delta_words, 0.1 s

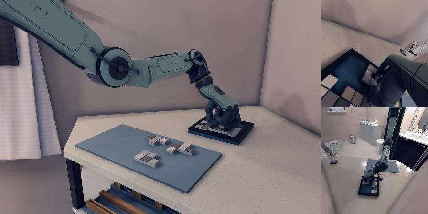R 219 336 792, -2 100 0, 80 1 -60, 8, tips 22 36 129, 24 73 131, 8 54 77, -13 51 68. Base. Camera 362, 0 31 95, 100 1 0

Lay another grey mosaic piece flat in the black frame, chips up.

R down 3 near 1 close 8t501511495i502490495m500499501r500500501 B500500500
